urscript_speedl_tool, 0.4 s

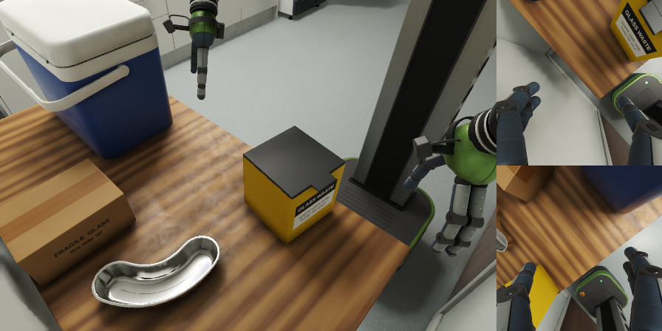R -123 412 685, -16 97 -16, -17 13 98, 126, tips 0 -75 146, 12 74 147, -12 74 147. L 273 413 296, -19 97 -13, 3 14 99, 116, tips 0 67 146, 12 -66 147, -12 -66 147. Camera 632, -1 72 69, 100 2 0

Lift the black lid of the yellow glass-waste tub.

speedl(in_tool([0.000, 0.001, 0.000, 0.00, 0.00, 0.00]), a=5) # right
rq_move(0) # right
set_thumb([0.000, 0.000, 0.000]) # right
set_index([0.000, 0.000, 0.000]) # right
set_middle([0.000, 0.000, 0.000]) # right
speedl(in_tool([0.059, 0.061, 0.030, -0.35, 0.40, -0.45]), a=5) # left
rq_move(86) # left
set_thumb([0.000, -0.032, 0.001]) # left
set_index([0.000, 0.033, 0.001]) # left
set_middle([0.000, 0.033, 0.001]) # left
